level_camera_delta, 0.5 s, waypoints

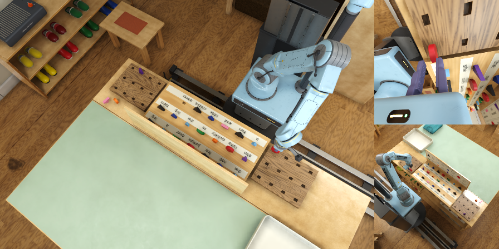R 334 1278 384, -1 100 0, -56 0 -83, 22. Base. Camera 1342, -6 93 37, 100 6 0

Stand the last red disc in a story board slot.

R500529500500500500500 B500500500
